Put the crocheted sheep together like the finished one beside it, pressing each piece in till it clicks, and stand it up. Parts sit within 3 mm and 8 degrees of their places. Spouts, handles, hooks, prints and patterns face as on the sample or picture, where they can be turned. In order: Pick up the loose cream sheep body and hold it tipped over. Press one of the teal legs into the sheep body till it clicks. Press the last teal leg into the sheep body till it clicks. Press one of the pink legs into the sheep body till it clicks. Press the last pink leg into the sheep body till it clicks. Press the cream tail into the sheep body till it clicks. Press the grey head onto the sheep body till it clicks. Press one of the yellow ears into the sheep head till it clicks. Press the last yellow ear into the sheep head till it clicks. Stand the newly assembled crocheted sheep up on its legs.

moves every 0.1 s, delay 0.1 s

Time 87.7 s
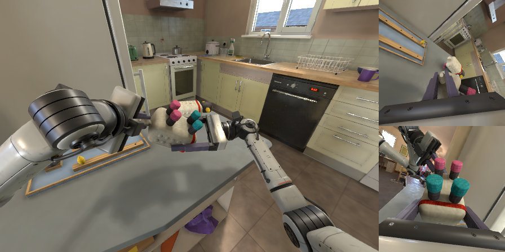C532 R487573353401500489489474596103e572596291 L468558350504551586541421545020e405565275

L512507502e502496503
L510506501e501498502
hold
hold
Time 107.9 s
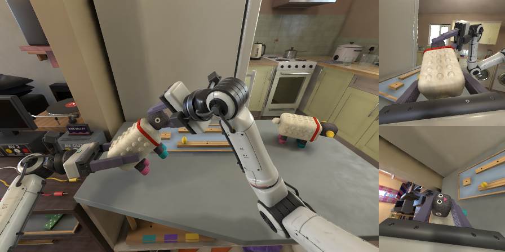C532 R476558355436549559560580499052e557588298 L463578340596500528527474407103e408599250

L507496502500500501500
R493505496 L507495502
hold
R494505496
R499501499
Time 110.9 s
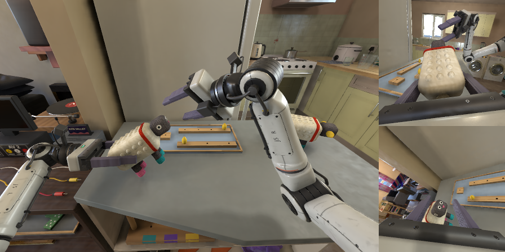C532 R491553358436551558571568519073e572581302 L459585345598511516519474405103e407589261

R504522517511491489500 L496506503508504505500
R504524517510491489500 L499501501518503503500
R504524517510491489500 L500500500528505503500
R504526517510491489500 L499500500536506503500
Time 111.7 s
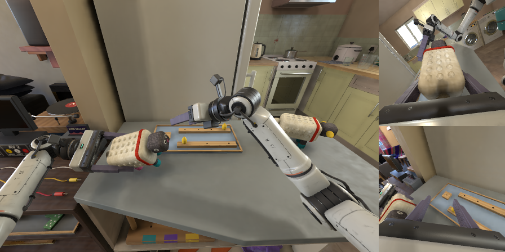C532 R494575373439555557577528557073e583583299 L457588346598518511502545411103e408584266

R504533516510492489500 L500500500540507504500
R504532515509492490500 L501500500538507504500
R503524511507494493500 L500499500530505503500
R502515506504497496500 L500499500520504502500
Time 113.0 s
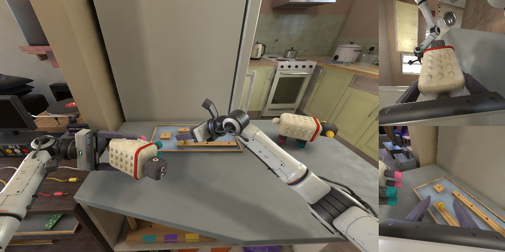C532 R496594382441557558570500571073e586585296 L457588346598518511486595472103e409585266

R496518505
R496519505
R497516504
R497512503
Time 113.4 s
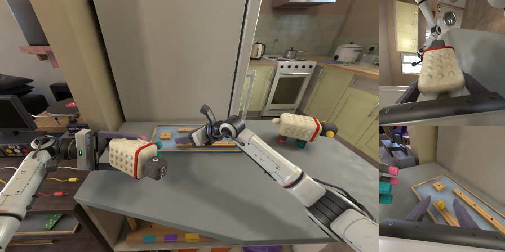C532 R495601385441557558570500571073e585587295 L457588346598518511486595472103e409585266

R498507502
hold
hold
hold
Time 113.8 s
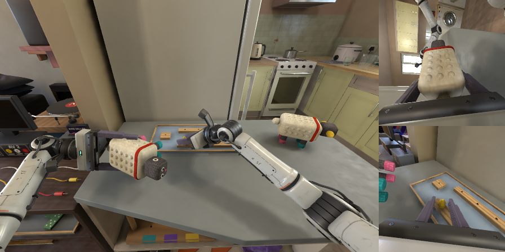C532 R494604385441557558570500571043e584588295 L457588346598518511486595472103e409585266

hold
hold
R500500500500500500460
R500500500500500500460
R500500500500500500460
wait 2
R500499500501500500472
hold
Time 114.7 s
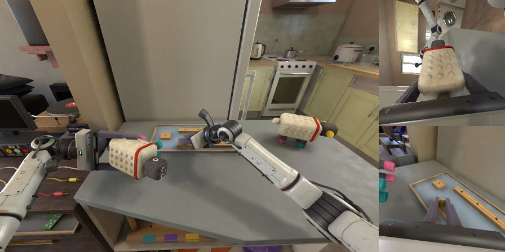C532 R494604385441557558570500571019e584588295 L457588346598518511486595472103e409585266

hold
hold
hold
R500492500
R500482498499500501500
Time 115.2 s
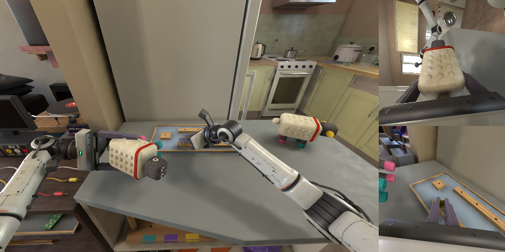C532 R494603385441556558570500571014e584588295 L457588346598518511486595472103e409585266

R497473492498500501500
R494468484497500501500
R490465475496499501500
R488465469495499502500
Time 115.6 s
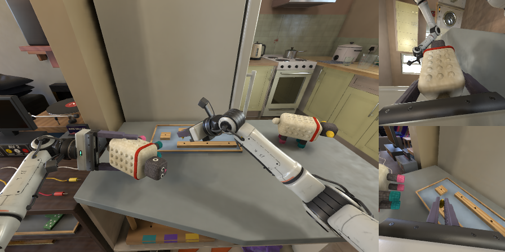C532 R492591380440557556570503571014e584585297 L457588346598518511486595472103e409585266

R486468464494500503500
R485471461494500503500
R485474460494500503500e489497505
R485477459493500503500e487498505
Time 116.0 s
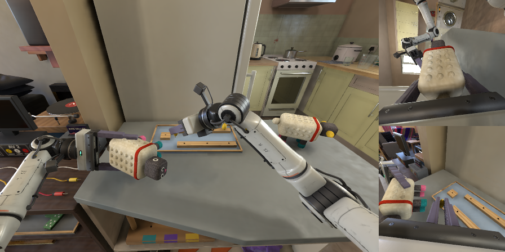C532 R486577364438559552570512571014e582582300 L457588346598518511486595472103e409585266

R483480457493499503500
R483482456493499503500
R484488457493500503500
R485493461493500503500
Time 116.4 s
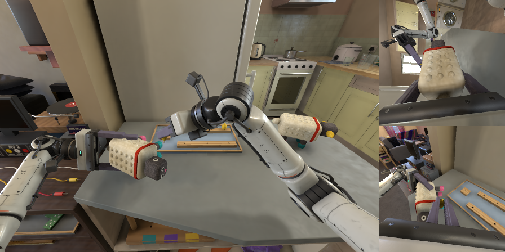C532 R479569345435561545569522569014e576581302 L457588346598518511486595472103e409585267

R489497471495499503500
R493500482497499502500
R496501491
R498500496499500500500
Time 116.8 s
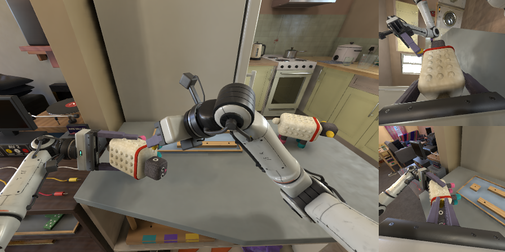C532 R475567334433561541568529568014e571581303 L457588346598518511486595472103e409585266

R499500498
hold
hold
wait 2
R504505499
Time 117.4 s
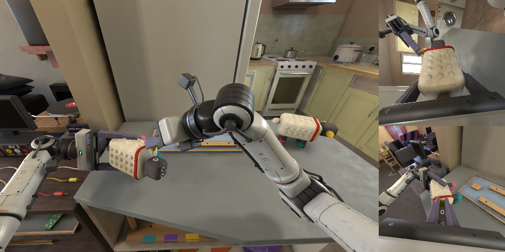C532 R475568333433562541568530567014e571581303 L457588346598518511486595472103e409585266

R506511499
R504513498
R501511497
R499510497
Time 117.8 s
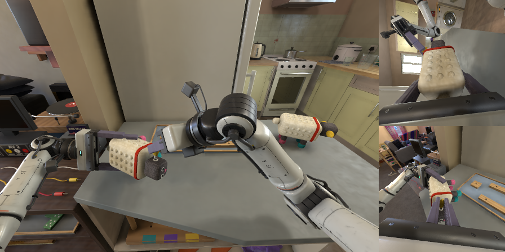C532 R476572332433562541568530567014e573584301 L457588346598518511486595472103e409585266

R499509498
R498511497 L500499500
R498511496
R498511496
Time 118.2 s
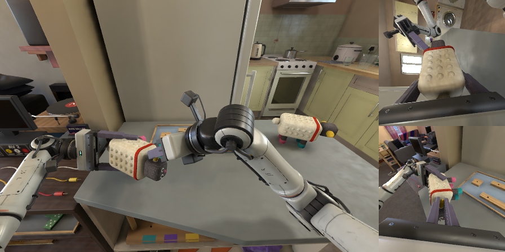C532 R476576331433561541568529567014e575587299 L457588346598518511485595473103e409584267

R498513496
hold
R499508497
L502493502
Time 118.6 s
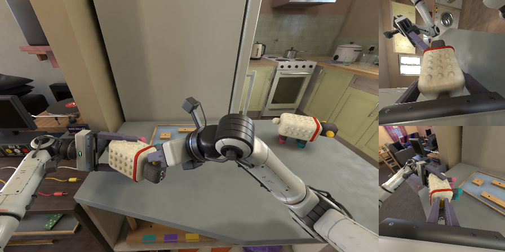C532 R476578331432560542568530567014e576589296 L456589346597520510483595474103e409584267

hold
R499506498
R500499501
R501492503
R501492503
R501495502
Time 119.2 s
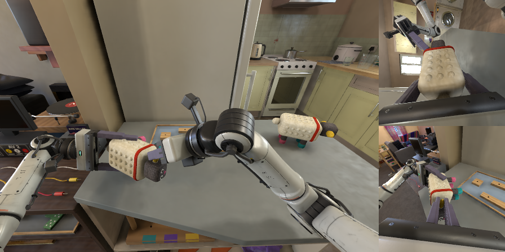C532 R476576331433561541568530567014e575587298 L457588346598519511485595473103e409584267

hold
R500498501
hold
hold
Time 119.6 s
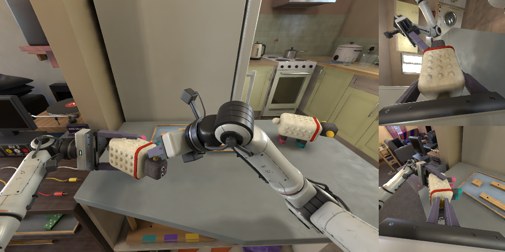C532 R476575332433562540568529567014e574586299 L457587346598517511486595472103e409585266

R500499500501500501520
hold
hold
hold
hold
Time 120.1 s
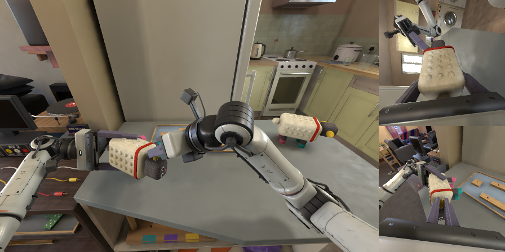C532 R476575332433562540568529568018e575586299 L457588346598517511486595472103e409585266

hold
R500500500
hold
hold
R505491499500500500508e497497502 L507499496500502499500
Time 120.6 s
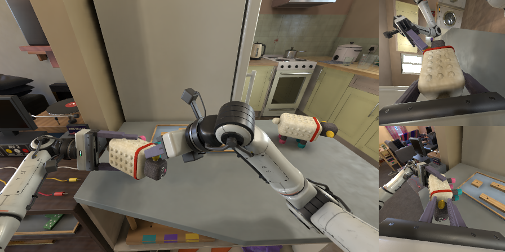C532 R476574332433561541568529568034e575586299 L457588346598518511486595472103e409585266

R511482501 L516498490500505497500
R519480510501502499500 L525498484500508495500
R527483521502503498500 L533498480500511494500
R533490532503504498500 L537498477499513494500
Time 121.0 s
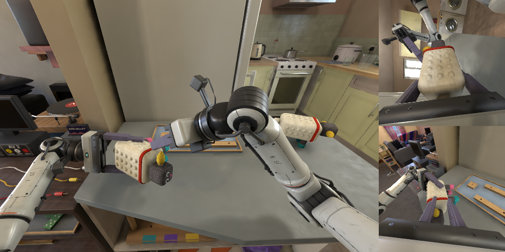C532 R484567336434562543570527566042e578581301 L467587340599511500489596474103e414588267

R536497539504505498500 L539497475499513494500
R536503542504505498500 L536496476500512494500
R536506542504505497500 L532497479500511494500
R535510541504506497500 L523499485499508496500
